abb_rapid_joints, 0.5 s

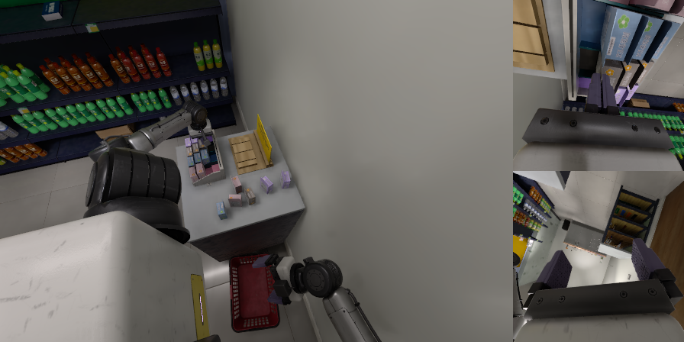R joints 58 12 -101 104 102 -68 64, 210 72 241, -71 19 -68, 18 -88 -44, 94. L joints -42 39 45 85 55 -79 -128, 100 704 147, -1 0 -100, -100 -1 1, 1. Torso joints 623. Base. Head 74 60. Camera 178 64 895, 13 48 -87, 96 -27 0
T_ROB_R: MoveAbsJ [57.8,11.9,-100.8,104.5,101.8,-68.3,63.7], vmax, fine, tool0;
T_ROB_R: g_MoveTo 94.0;
T_ROB_L: MoveAbsJ [-42.2,39.0,45.4,84.6,54.9,-79.2,-128.0], vmax, fine, tool0;
T_ROB_L: g_MoveTo 0.6;
Set_torso [622.7];
Set_base [0.0,0.0,0.0];
Set_head [74.5,60.3];

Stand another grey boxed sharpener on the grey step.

T_ROB_L: MoveAbsJ [-41.4,38.9,44.3,83.2,54.5,-78.1,-128.5], vmax, fine, tool0;
T_ROB_L: g_MoveTo 21.6;
Set_base [-0.1,0.0,0.0];
